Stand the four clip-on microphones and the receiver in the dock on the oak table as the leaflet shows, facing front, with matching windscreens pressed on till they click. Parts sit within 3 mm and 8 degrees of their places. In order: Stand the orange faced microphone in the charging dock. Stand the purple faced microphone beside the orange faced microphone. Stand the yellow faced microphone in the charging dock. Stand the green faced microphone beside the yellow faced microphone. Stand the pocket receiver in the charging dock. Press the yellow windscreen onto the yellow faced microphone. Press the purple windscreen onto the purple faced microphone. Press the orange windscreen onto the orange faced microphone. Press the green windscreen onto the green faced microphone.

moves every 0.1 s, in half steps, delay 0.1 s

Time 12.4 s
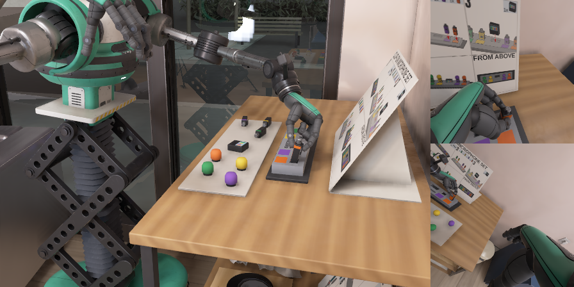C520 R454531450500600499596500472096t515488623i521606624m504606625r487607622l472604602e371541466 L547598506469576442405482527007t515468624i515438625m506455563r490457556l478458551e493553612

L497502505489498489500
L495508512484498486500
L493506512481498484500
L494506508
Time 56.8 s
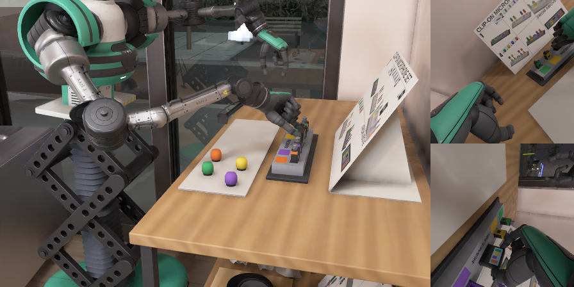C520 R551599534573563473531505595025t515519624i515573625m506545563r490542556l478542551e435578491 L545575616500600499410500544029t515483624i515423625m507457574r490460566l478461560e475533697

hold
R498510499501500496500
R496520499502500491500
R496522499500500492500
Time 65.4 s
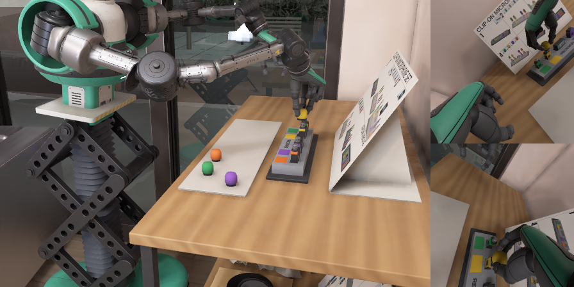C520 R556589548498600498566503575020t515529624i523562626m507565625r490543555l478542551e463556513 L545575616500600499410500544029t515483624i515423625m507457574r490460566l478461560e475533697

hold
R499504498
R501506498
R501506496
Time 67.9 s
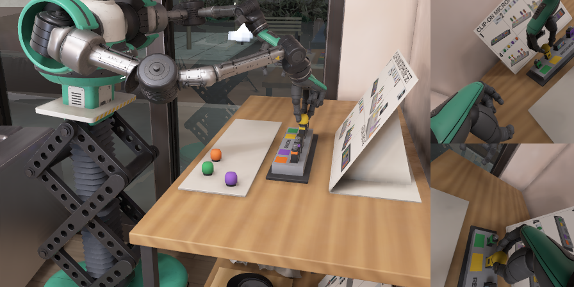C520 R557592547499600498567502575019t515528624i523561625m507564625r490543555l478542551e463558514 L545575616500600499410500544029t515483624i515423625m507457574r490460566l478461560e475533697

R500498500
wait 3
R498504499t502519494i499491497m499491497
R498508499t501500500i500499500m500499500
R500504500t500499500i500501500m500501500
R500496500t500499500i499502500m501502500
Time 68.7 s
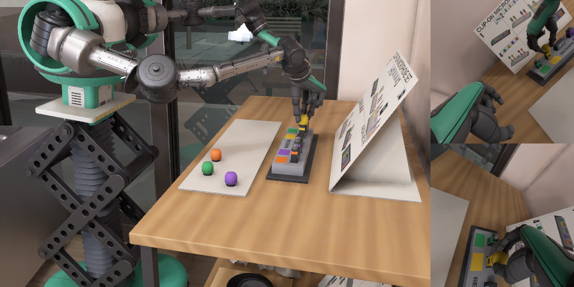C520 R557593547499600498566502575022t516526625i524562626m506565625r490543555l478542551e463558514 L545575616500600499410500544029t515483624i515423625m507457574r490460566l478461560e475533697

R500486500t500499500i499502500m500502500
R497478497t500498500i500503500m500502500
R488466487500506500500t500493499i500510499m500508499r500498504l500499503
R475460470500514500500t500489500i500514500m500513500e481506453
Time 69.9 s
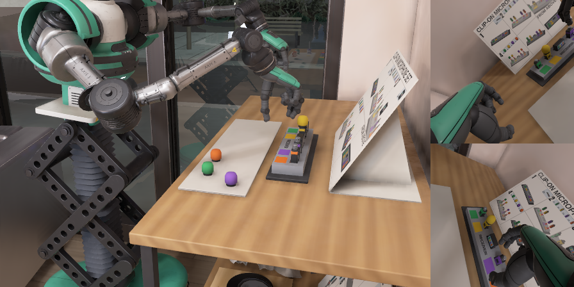C520 R533584519500600498594501534056t515511625i523582626m507582625r490541565l478540558e436568483 L545575616500600499410500544029t515483624i515423625m507457574r490460566l478461560e475533697

R433516417500540500500r500499501
R433520417499542502500e414496453
R432524419499542502500
R435528421498542501500
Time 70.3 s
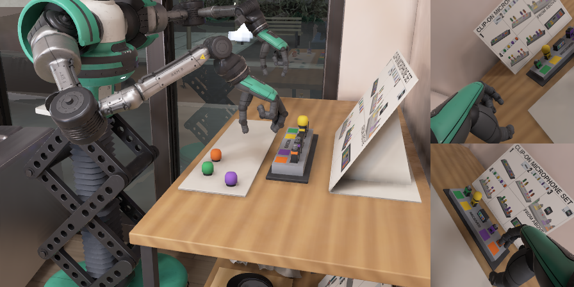C520 R519588503500600498600500506056t515511625i523582626m507582625r490540566l479539559e419568473 L545575616500600499410500544029t515483624i515423625m507457574r490460566l478461560e475533697

R438536424500540500500
R444542431501538502500
R457540448501532502500
R471534464498522501500
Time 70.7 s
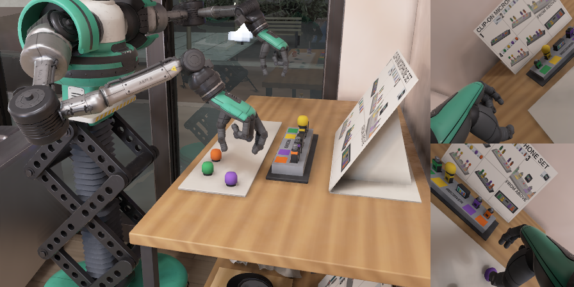C520 R507595488500600498598500478056t515511625i523582626m507582625r490540566l479539559e403565468 L545575616500600499410501544029t515483624i515423625m507457574r490460566l478461560e475533697

R486518481498510501500
R494508493
R500500500
hold
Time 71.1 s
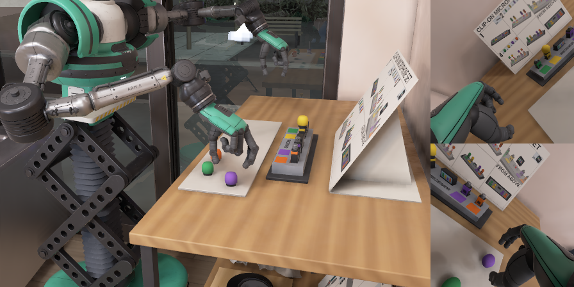C520 R504599484500600498596500472056t515511625i523582626m507582625r490540566l479539559e401565468 L545575616500600499410500544029t515483624i515423625m507457574r490460566l478461560e475533697

R500500500t500503500i500497500m500497500
R499510502t500505500i500495500m500495500
R497520505502500499500
R498528507t499504500i500495500m500495500
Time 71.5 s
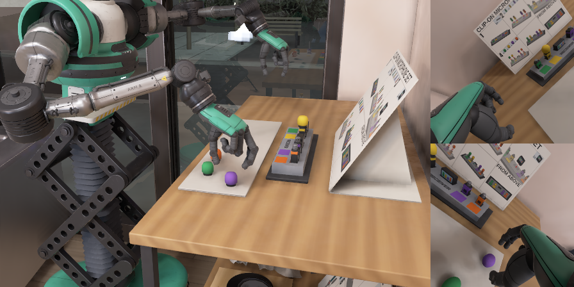C520 R504600485500600498596500472049t516514625i523578626m507578625r490540566l479539559e400565468 L545575616500600499410500544029t515483624i515423625m507457574r490460566l478461560e475533697

R497530505502500499500t499504500i500495500m500495500
R499530504t500504500i500495500m500495500
R501526502t500504500i500495500m500495500
R501518502t500505500i500494500m500495500
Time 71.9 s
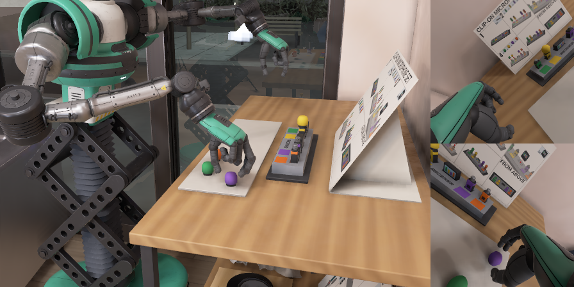C520 R504606486500600499596500472039t515519625i523573626m506573625r490540566l479539559e399567469 L545575616500600499410500544029t515483624i515423625m507457574r490460566l478461560e475533697

R501510502t500505500i500494500m500495500
R500504500t500505500i500494500m500495500
Rt500505500i500494500m500495500
Rt500505500i500494500m500495500
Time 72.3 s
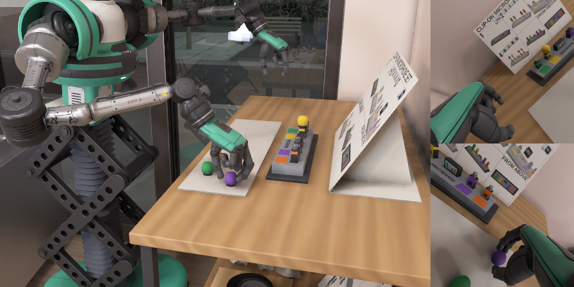C520 R504608486500600499596500472027t515524625i523565626m506566625r490540566l479539559e399567469 L545575616500600499410500544029t515483624i515423625m507457574r490460566l478461560e475533697

Rt500501500i500494500m500495500
Rt501514497i499494498m500495498r500500499l500500499
Rt503528490i498488495m499490495r500500497l500500497
Rt504539483i497484493m499485492
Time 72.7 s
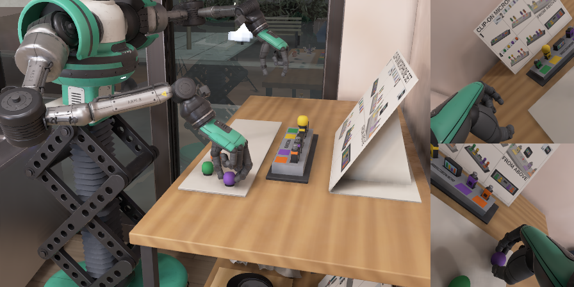C520 R504608486500600499596500472022t515526625i524562626m507564625r490540565l479539559e399567469 L545575616500600499410500544029t515483624i515423625m507457574r490460566l478461560e475533697

Rt504536484r500500497
R501492502t504535485i497481493m499482492r500500497l501501498
R503476503l501501498
R518458514r500500497l501501498
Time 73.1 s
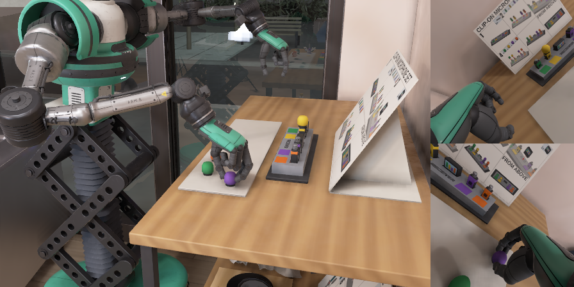C520 R504607486500600499596500472020t515529624i523562626m506564625r490540561l479540556e400567469 L545575616500600499410500544029t515483624i515423625m507457574r490460566l478461560e475533697

R537442529r500500497l500500498
R555440543501500502500
R570446551r500501498l500500498
R578458557
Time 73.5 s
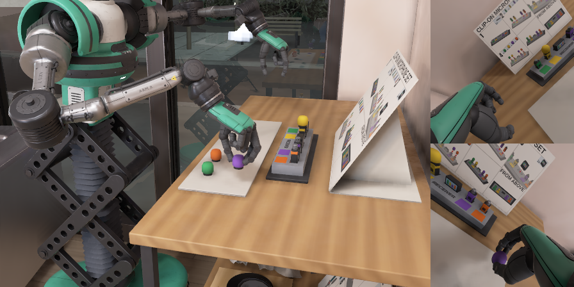C520 R513596492499600499596500472019t515529624i524562626m505564625r490540559l479540553e414570473 L545575616500600499410500544029t515483624i515423625m507457574r490460566l478461560e475533697

R579466559
R579472561t503535485r499501499l500501499
R581478561
R582484563502500499500
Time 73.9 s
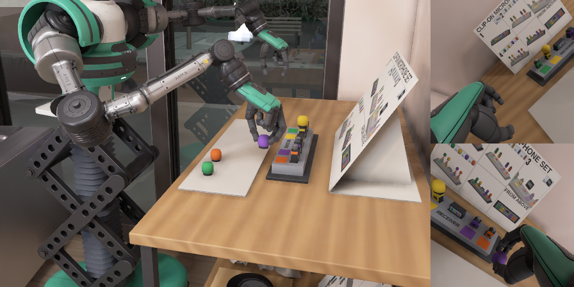C520 R529590504499600499596501472019t515529624i524562626m505564625r490541557l479541552e434571483 L545575616500600500410500544029t515483624i515423625m507457574r490460566l478461560e475533697

R581490561r500501499
R571496555
R553502541
R532504524
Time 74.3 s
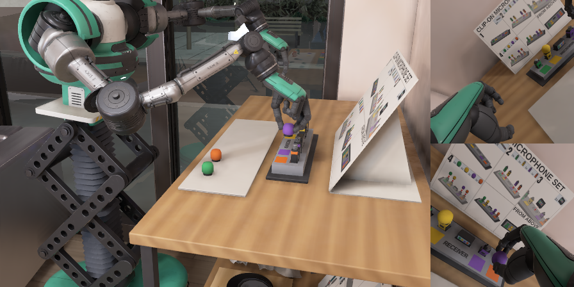C520 R545588516498600499596501472019t515529624i524562626m505564625r490542556l478542551e448568494 L545575616500600499410500544029t515483624i515423625m507457574r490460566l478461560e475533697

R513504509
hold
hold
hold
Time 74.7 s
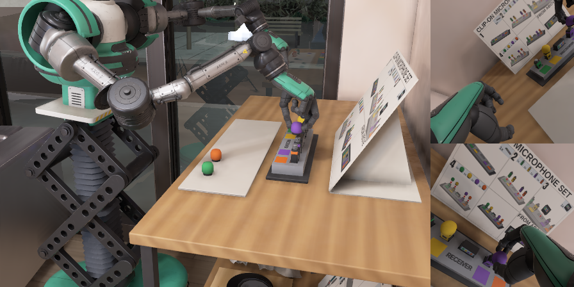C520 R547589518499600499596501471019t515529624i524562626m505564625r490542556l478542551e449568496 L545575616500600499410500544029t515483624i515423625m507457574r490460566l478461560e475533697

hold
R502502499
R504504499
R504506499
R504508499
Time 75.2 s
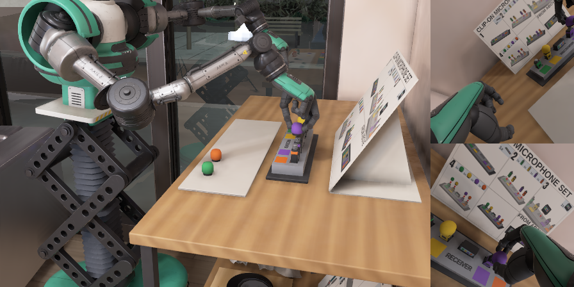C520 R548589518499600499596500471019t515529624i524562626m505564625r490542556l478542551e449568496 L545575616500600499410500544029t515483624i515423625m507457574r490460566l478461560e475533697

R502512499
R500516500
R500522500
R499526498
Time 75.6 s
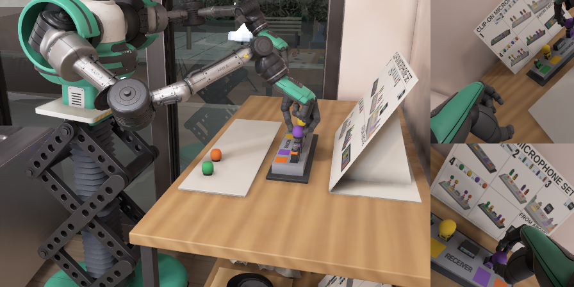C520 R548592518499600499596500472019t515529624i524562626m505564625r490542556l478542551e449569496 L545575616500600499410500544029t515483624i515423625m507457574r490460566l478461560e475533697

R498526499
R498530499t502534485i497481492m500481491r500501499
R499530498
R499526498
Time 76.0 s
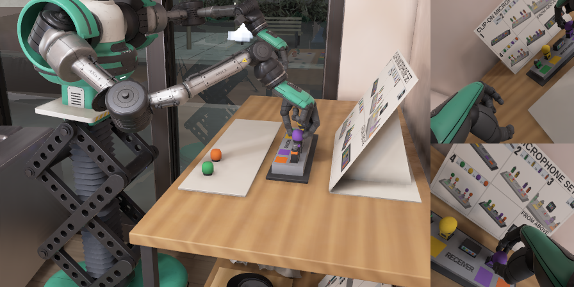C520 R548594518501600499596499472019t515528624i523561625m506564624r490543556l478542551e448570497 L544575616500600499410501544029t515483624i515423625m507457574r490460566l478461560e475533697

R499516498t504536484i497483493m500483493e496498495
R499504498
R499496498
R498490499
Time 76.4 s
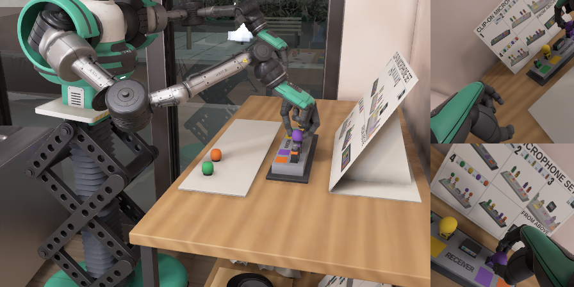C520 R548594517500600499596500471020t515528624i523561625m507564625r490543556l478542551e448569496 L545575616500600499410500544029t515483624i515423625m507457574r490460566l478461560e475533697

R498488501
hold
hold
hold
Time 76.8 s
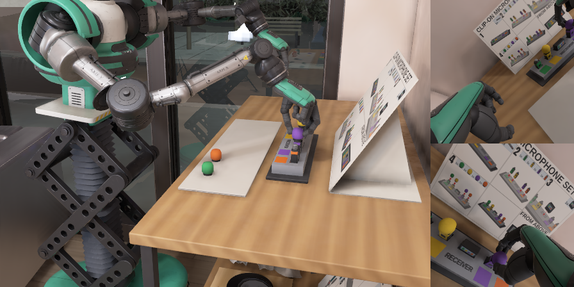C520 R548592517500600499596500471020t515528624i523561625m507564625r490543556l478542551e449569496 L545575616500600499410500544029t515483624i515423625m507457574r490460566l478461560e475533697

R500504500t503528490i498487495m498486494
R500508500t501510498i499495499m499495499
R500504500t500499500i500501500m501500500
R500496500t500499500i500501500m501501500
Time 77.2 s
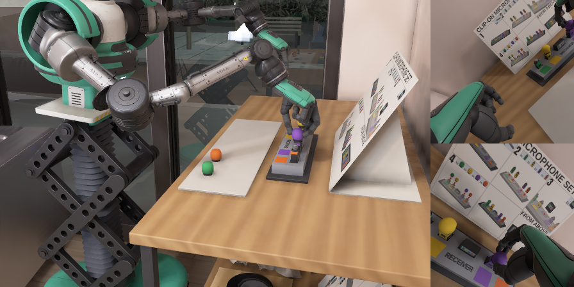C520 R548593517499600499596500471021t515527624i523562625m506564625r490543556l478542551e448569496 L545575616500600499410500544029t515483624i515423625m507457574r490460566l478461560e475533697

R500486500t500499500i500502500m501502500
R496478501t500499500i500502500m500502500
R484464500t500496500i500507500m500506500r500499501l500499501
R465458501t500491500i500512500m500512500r500499502l500499504
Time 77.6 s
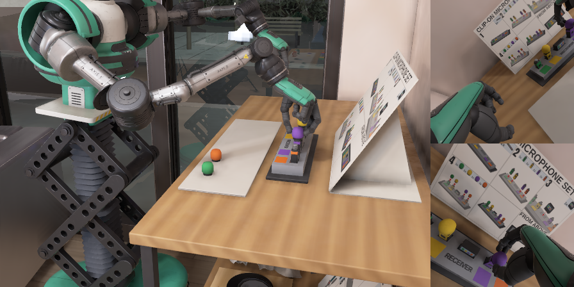C520 R548590518499600499596500471026t514525624i524564625m507567625r490543556l478542551e449568495 L545575616500600499410500544029t515483624i515423625m507457574r490460566l478461560e475533697

R439462504t500487500i500516500m499515500r500498506l500499503
R419476508m499510500r500499504l501499506
R407492509498502501500r500498504
R405502510r500498503l501499504
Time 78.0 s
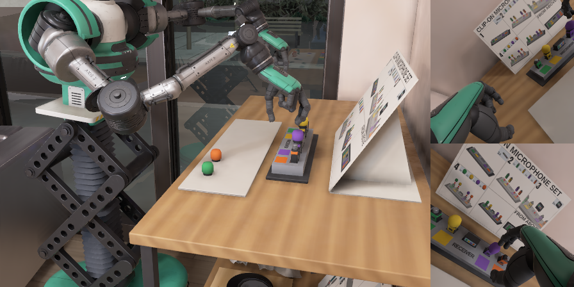C520 R535584519500600499596500471054t514512625i524580625m506582625r490541561l479540556e441571489 L545575616500600499410500544029t515483624i515423625m507457574r490460566l478461560e475533697

R405510510t501500500r500499503l500500502e440516463
R407516509l500500501
R407524509r500500502
R410530510r500500502
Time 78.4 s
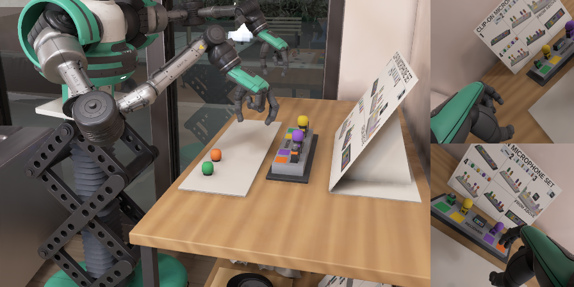C520 R516586521501600499596499471055t515512624i524581625m506582625r490539564l479539559e428574482 L545575616500600499410500544029t515483624i515423625m507457574r490460566l478461560e475533697

R413538509498500501500
R422546509r500501501
R441546506
R462540504
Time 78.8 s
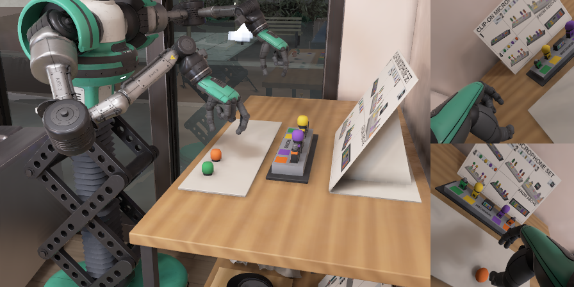C520 R499594523501600498596498471055t515512624i524581625m506582625r490540566l479539559e414576477 L545575616500600499410500544029t515483624i515423625m507457574r490460566l478461560e475533697

R482524503
hold
hold
hold
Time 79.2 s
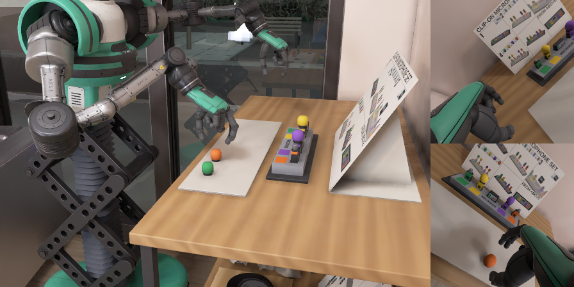C520 R496599523500600498596499471055t515512624i524581625m506582625r490540566l479539559e412577477 L545575616500600499410500544029t515483624i515423625m507457574r490460566l478461560e475533697

hold
R500510500t500503500i500497500m500497500
R501522502t500505500i500495500m500495500
R501530502502500499500i500495500m500495500
R501532502t500505500i500495500m500495500
